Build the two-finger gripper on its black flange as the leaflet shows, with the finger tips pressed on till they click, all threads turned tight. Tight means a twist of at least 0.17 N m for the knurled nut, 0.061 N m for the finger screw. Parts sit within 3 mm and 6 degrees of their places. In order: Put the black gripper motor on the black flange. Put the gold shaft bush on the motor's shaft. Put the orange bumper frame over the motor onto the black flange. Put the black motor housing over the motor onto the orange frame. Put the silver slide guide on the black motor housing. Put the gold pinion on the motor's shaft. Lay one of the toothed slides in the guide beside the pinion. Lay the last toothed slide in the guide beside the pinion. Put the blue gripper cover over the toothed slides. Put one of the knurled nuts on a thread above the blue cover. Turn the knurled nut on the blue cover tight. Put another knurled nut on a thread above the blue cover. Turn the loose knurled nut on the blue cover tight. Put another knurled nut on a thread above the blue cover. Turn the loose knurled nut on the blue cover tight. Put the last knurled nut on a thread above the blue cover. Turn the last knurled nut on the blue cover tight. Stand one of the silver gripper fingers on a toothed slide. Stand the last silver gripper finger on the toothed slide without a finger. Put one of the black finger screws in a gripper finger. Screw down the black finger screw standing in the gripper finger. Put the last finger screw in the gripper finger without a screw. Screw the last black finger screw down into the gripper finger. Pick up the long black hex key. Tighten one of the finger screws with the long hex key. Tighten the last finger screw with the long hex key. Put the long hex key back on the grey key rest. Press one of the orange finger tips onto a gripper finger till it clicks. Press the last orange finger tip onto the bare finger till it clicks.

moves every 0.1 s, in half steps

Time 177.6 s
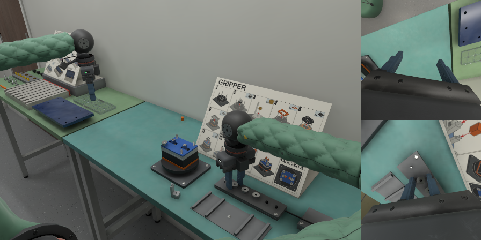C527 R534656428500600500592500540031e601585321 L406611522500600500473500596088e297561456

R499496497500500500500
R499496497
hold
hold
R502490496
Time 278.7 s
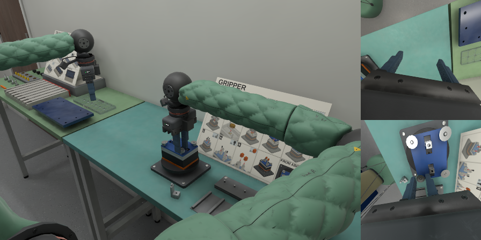C527 R493632448500600500560500580024e582585358 L406611522500600500473500596088e297561456

R500498496500390500500
R501496498500388500500
R501496498500388500500
R499498497500390500500
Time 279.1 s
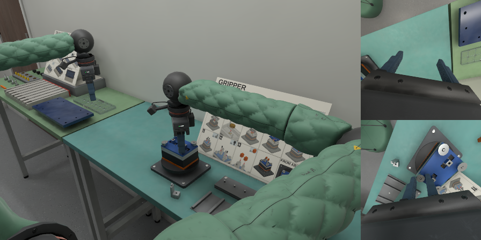C527 R493632448500600500482500598024e582584358 L406611522500600500473500596088e297561456

R500498496500390500500e497496505
R502498496500392500500
R502500496500388500500
R501504498500390500500
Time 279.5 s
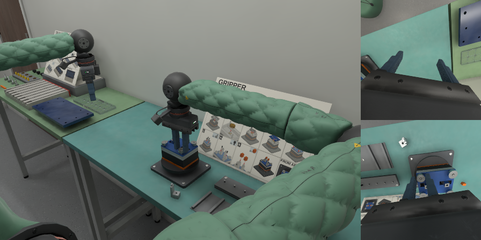C527 R493633447500600500415500553024e582583358 L406611522500600500473500596088e297562456

R501506498500388500500
R499506497500392500500
R500502496500414500500
R502498496500440500476
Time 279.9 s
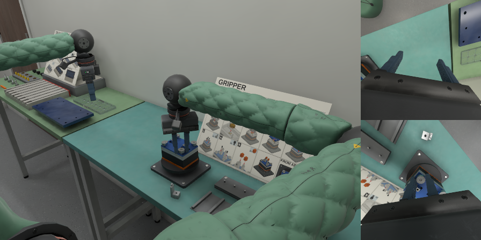C527 R493634447500600500402500481024e582583358 L406611522500600500473500596088e297562456

R501498498500468500500
hold
R501498498
hold
hold
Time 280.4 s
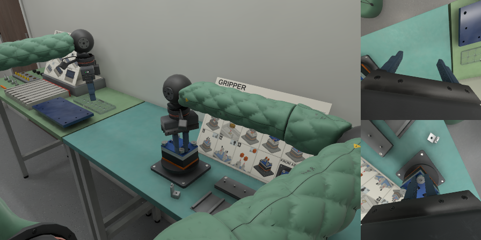C527 R493634447500600500406500467020e582583358 L406611522500600500473500596088e297562456

R501498498500538500500e497498505
R501498498501576498500
R501498498501598498500
R501498498500606500500
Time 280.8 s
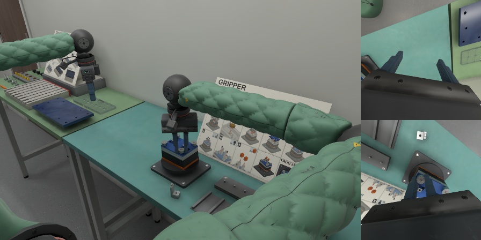C527 R493634447500600500401500513019e582583358 L406611522500600500473500596088e297562456

R501498498502610501500
R501498498502610501500
R501498498500612500500
R501498498500610500500
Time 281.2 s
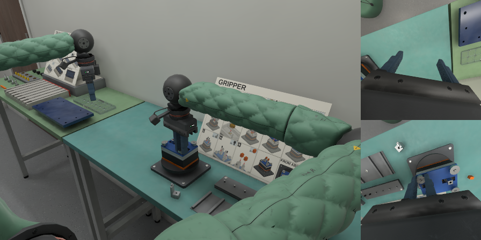C527 R493634447500600500442500582019e582585358 L406611522500600500473500596088e297562456

R501498498500610500500
R501498498501610498500
R501498498501612498500e493508508
R501498498502610501500
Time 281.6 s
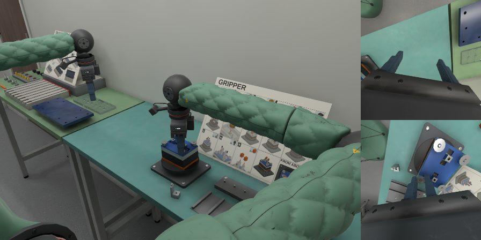C527 R493634447500600500510500599019e582586358 L406611522500600500473500596088e297561456

R501498498502612501500
R501498498500610500500e497508505
R501498498500612500500
R501498498501610498500
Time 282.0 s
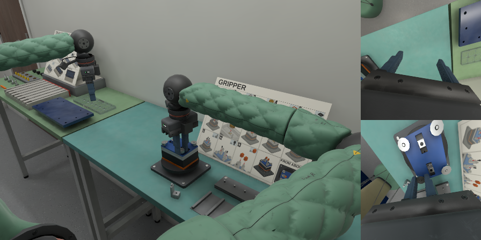C527 R493634447500600500587500550019e582587358 L406611522500600500473500596088e297562456

R501498498501608498500
R501498498502612501500
R501498498502612501500
R501498498500612500500
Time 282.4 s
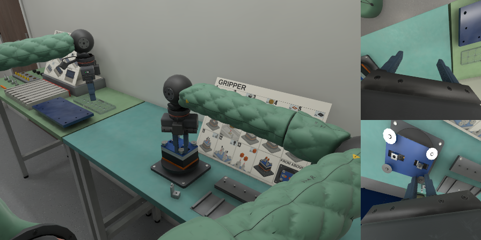C527 R493634447500600500596500472019e582589358 L406611522500600500473500596088e297562456

R501498498500612500500
R501498498501612498500
R501498498501614498500e493508508
R501498498500610500500
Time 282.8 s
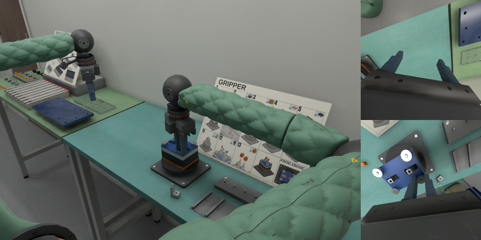C527 R493634447500600500543500410019e582591358 L406611522500600500473500596088e297562456

R501498498500610500500
R501498498500604500500
R501498498500586500500
R501498498500562500500
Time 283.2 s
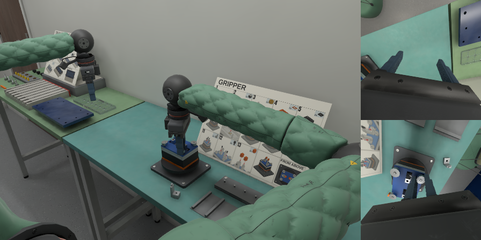C527 R493634447500600500470500405019e581593358 L406611522500600500473500596088e297562456

R501498498500532500500
hold
hold
R501498498500498500510
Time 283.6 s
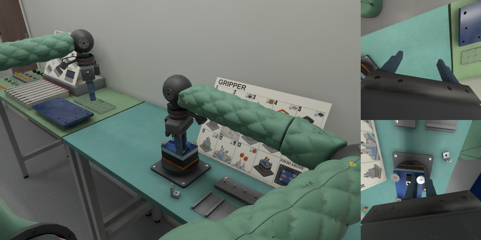C527 R493634447500600500456500410019e581594358 L406611522500600500473500596088e297562456

R501498498500498500505
hold
hold
hold
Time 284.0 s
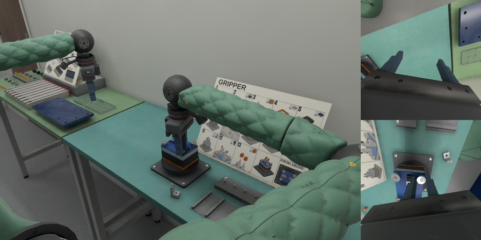C527 R493635448500600500457500410024e581594358 L406611522500600500473500596088e297562456

hold
R499496497502494501500
R501494498502464501500
R502490496500428500500
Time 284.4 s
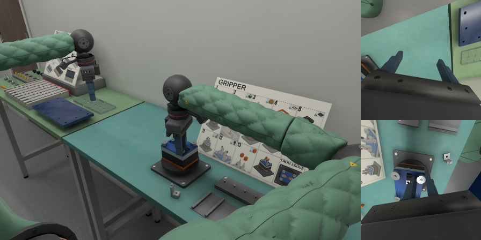C527 R493634448500600500467500405024e581594358 L406611522500600500473500596088e297562456

R500488496500406500500
R499488497500394500500e499482506
R501490498500388500500
R502494496501388498500
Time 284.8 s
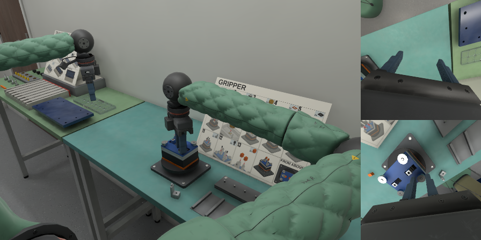C527 R493632448500600500542500409024e582590358 L406611522500600500473500596088e297562456

R500498496500390500500
R501496498500390500500
R501496498500390500500
R499498497500388500500
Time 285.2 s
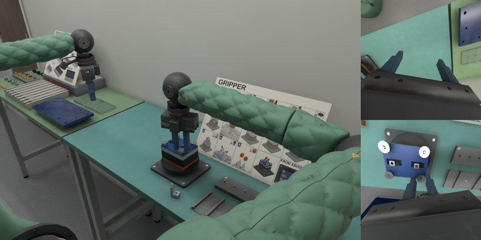C527 R493633448500600500595500468024e582588358 L406611522500600500473500596088e297562456

R499498497500388500500
R502496496500390500500
R502496496500390500500e497492505
R500498496500390500500
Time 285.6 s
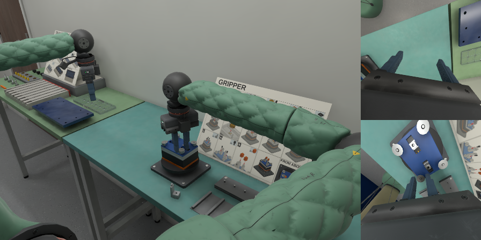C527 R493632448500600500587499549024e582587358 L406611522500600500473500596088e297562456

R499498497500390500500
R501498498499390502500
R501496498499388502500
R502496496500390500500
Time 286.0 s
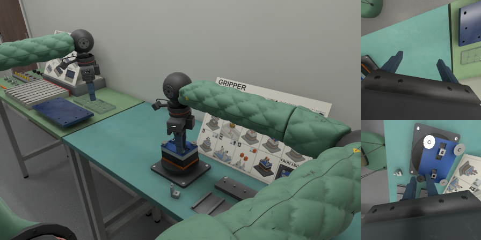C527 R493633448500600500523500597024e582586358 L406611522500600500473500596088e297562456

R500496496500388500500
R499496497500388500500
R501498498500388500500e497496505
R501498498500390500500
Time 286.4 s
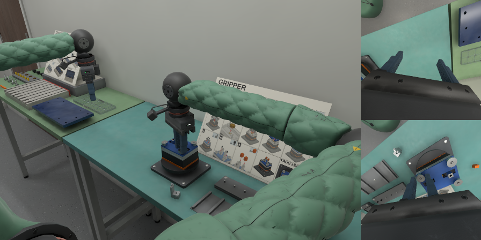C527 R493633447500600500452500588024e582584358 L406611522500600500473500596088e297562456

R502500496500390500500
R500506496500390500500
R501508498500388500500
R501506498500392500500
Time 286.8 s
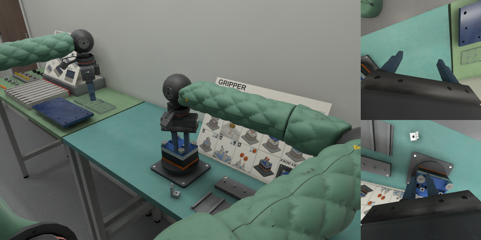C527 R493634448500600500401500514024e582584358 L406611522500600500473500596088e297561456

R501502498500414500500
R500498496500442500476
R500496496500470500500
R499496497500490500500
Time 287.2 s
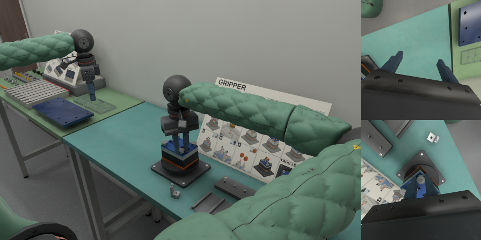C527 R493635447500600500405500468020e582584358 L406611522500600500473500596088e297561456

hold
hold
hold
R501498498500538500500e497498505
